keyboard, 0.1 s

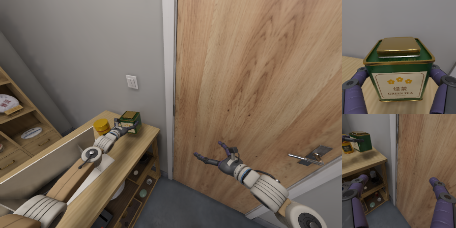R 177 452 316, -41 34 85, 90 0 44, 125, tips 0 -71 146, 0 71 147. L -276 502 556, 15 26 95, 99 0 -15, 96, tips 0 58 147, 0 -55 147. Base. Head 0 38. Camera 1496, 0 62 79, 100 0 0

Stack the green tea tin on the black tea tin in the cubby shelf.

L> x14
